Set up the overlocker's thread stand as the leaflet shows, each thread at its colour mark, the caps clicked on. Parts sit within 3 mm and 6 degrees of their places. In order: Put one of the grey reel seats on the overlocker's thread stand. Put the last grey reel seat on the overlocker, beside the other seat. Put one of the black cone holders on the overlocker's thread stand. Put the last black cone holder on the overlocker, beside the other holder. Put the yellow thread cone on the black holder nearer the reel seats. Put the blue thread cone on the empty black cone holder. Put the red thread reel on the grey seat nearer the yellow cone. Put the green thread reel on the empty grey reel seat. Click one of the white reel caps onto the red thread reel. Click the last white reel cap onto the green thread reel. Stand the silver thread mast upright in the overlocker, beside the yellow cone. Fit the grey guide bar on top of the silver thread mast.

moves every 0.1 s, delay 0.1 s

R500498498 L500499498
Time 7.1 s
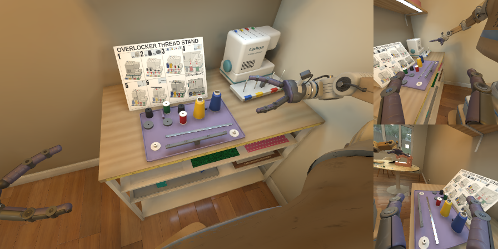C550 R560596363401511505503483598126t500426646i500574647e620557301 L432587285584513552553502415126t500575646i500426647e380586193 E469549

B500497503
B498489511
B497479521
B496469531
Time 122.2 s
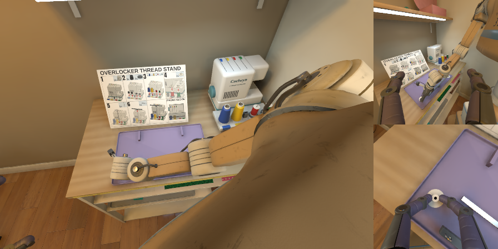C552 R430679325467587537575500566011t500486647i500513648e513604300 L419586265566513574574502433126t500575646i500426647e396586163 E452552

Rt500510495i500484492
Rt500516492i500475487
Rt500517492i500475487
Rt500515493i500478489
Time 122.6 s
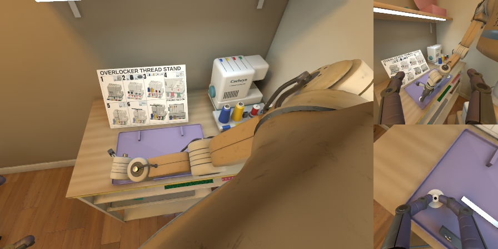C552 R430679325467587537575500566008t500487646i500511646e513604300 L419586265566513574574502433126t500575646i500426647e396586163 E452552

Rt500510496i500486494
Rt500508497i500488496
Ri500488495
hold
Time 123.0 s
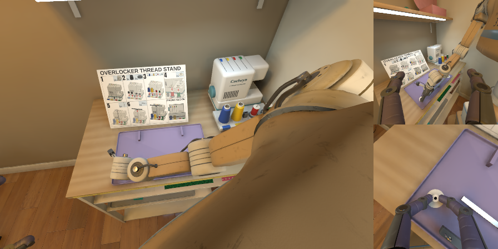C552 R430679325467587537575500566009t500487646i500512647e513604300 L419586265566513574574502433126t500575646i500426647e396586163 E452552

R502497500
R504489502
R509482507500501500500
R522480516500504500500
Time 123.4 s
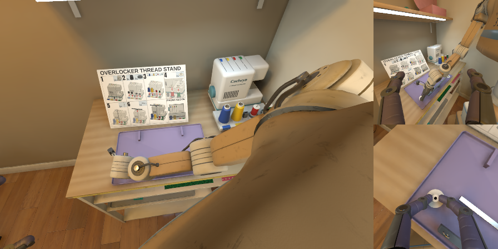C552 R431676325467587537575500566009t500486646i500512647e515605300 L419586265566513574574502433126t500575646i500426647e396586163 E452552

R534481525499507500500t500510496i500485494e531507518
R541482530499508500500t500512495i500482492e536506518
R544483532499508500500t500513494i500480491e536505513
R545485531499509500500t500515493i500478489e534504507
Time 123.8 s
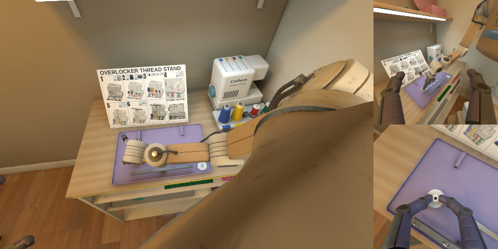C552 R445668336471587539581501558009t500487646i500512647e528607307 L419586265566513574574502433126t500575646i500426647e396586163 E452552

R545485531499509499500t500517492i500476487e532503504
R545485531499509499500i500475487e529502501
R546485531499509499500
R546486530499509500500
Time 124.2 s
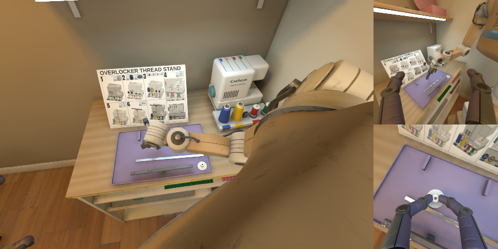C552 R464662349476588541588502547008t500487646i500511646e543609308 L419586265566513574574502433126t500575646i500426647e396586163 E452552

R546485529500510500500
R547485527500510499500
R546485526500509499500
R548484526501510499500
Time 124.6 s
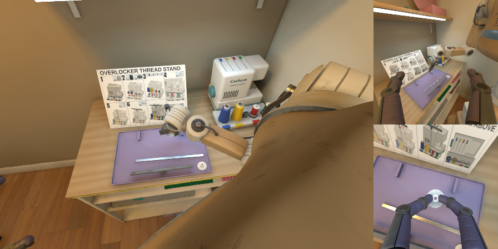C552 R484656361482589543594502535008t500487646i500511646e552611303 L419586265566513574574502433126t500575646i500426647e395586163 E452552

R547484524501510499500
R548484522501510499500
R549484520501510499500
R550483520502509499500
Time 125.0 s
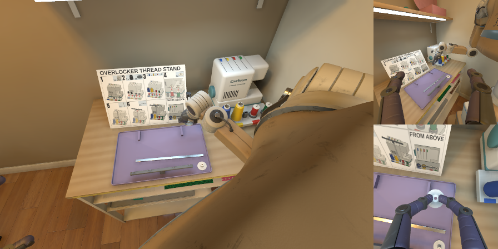C552 R505650371489588545598501521008t500487646i500511646e555612295 L419586265566513574574502433126t500575646i500426647e395586163 E452552

R551483520502509498500
R550484520502508498500
R549486521501507499500
R550487522501506499500
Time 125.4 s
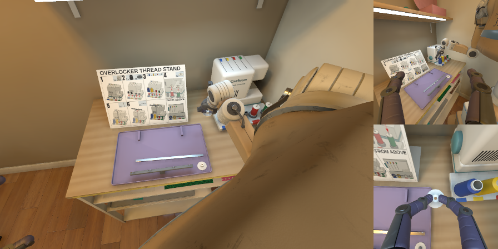C552 R526644380496588548600499510008t500487646i500511646e552613291 L419586265566513574574502433126t500575646i500426647e395586163 E452552

R550488524500505499500
R549491525500503499500
R550492526500503499500
R550495525
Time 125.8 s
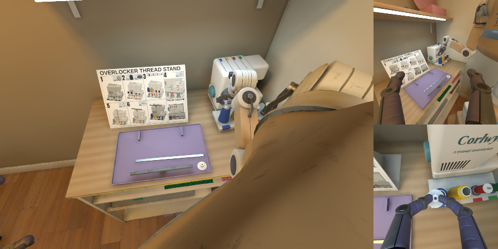C552 R548640390499588548600499504008t500487646i500511646e543612297 L419586265566513574575502433126t500575646i500426647e395586163 E452552

R551498523501502499500
R553503520501502500500
R552508516
R551514511501501500500e518491521
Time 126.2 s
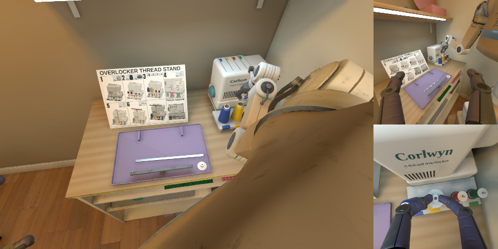C552 R570641398501588548600499501008t500487646i500511646e542608310 L419586265566513574575502433126t500575646i500426647e395586163 E452552

R549518506502502501500e521493515
R538518501
R528515498502501501500
R514507497
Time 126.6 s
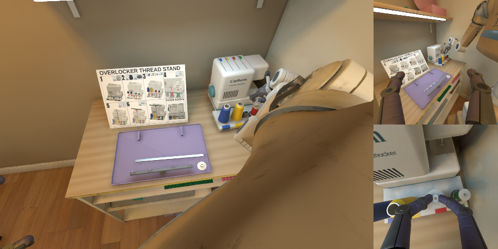C552 R589648401500587549600500500008t500487646i500511646e549605317 L419586265566513574574502433126t500575646i500426647e395586163 E452552

Rt500515494i500478490
Rt500513494i500481491
Rt500508497i500488495
hold
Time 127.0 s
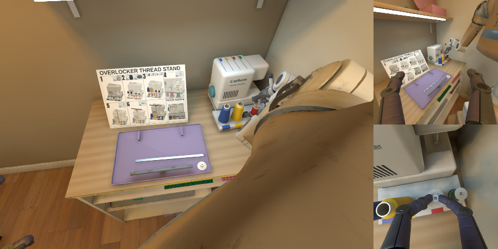C552 R591650400500587550600500499008t500487646i500512647e551604318 L419586265566513574574502433126t500575646i500426647e395586163 E452552

hold
hold
R499498498
hold
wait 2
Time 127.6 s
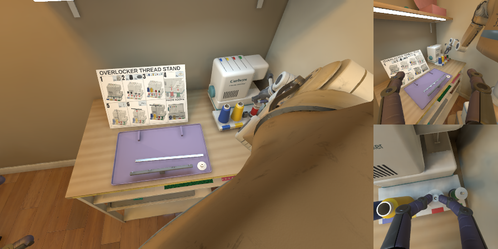C552 R591650400500587550600500499009t500486646i500512647e550605317 L419586265566513574574502433126t500575646i500426647e395586163 E452552

R501500499
R501502499
R500504499
R500504499
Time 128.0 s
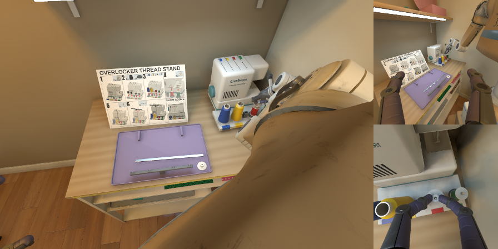C552 R591651400500587550600500499009t500486646i500512647e550605317 L419586265566513574574502433126t500575646i500426647e395586163 E452552

R500504499
R501504499
R500505498t500509496i500487494
R500498499t500511495i500485493
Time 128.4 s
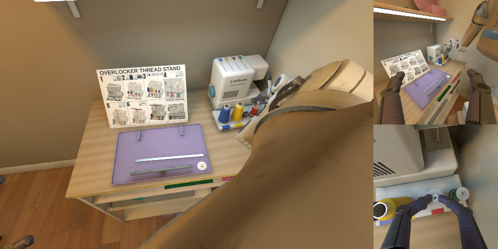C552 R591652401500586551600500499009t500486646i500512646e551605317 L419586265566513574574502433126t500575646i500426647e395586163 E452552

R500498499i500485494
hold
hold
hold
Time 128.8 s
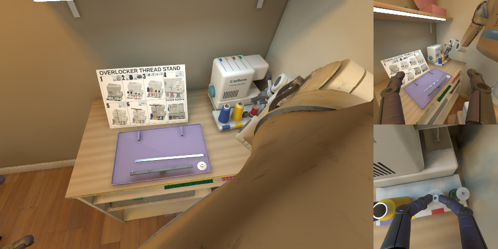C552 R591652400500587550600500499009t500487646i500512646e551605317 L419586265566513574574502433126t500575646i500426647e395586163 E452552

hold
R500495498
R501491498t500508497i500488495
hold
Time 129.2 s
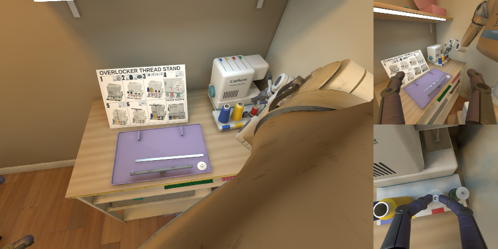C552 R591651400500587550600500499009t500487646i500512646e550605317 L419586265566513574574502433126t500575646i500426647e395586163 E452552

R500496499
hold
hold
R500499499
R500501499
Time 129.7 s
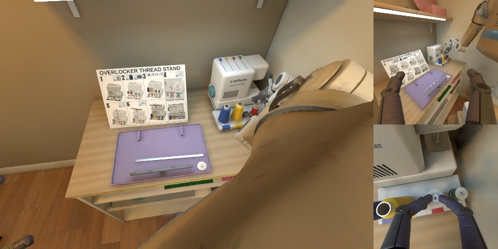C552 R591650400500587550600500499009t500486646i500512646e550605317 L419586265566513574574502433126t500575646i500426647e395586163 E452552

R501503499
R501504499
R500504499
R500504499
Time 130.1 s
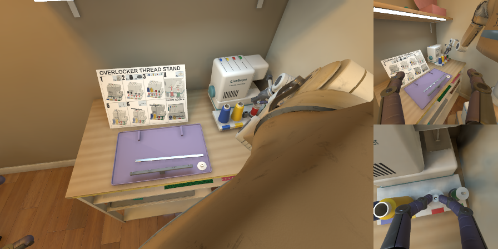C552 R591652400500587550600500499009t500486646i500512646e551605317 L419586265566513574574502433126t500575646i500426647e395586163 E452552

R500505499
Rt500510496i500485494
Ri500484493
Rt500511495i500482492
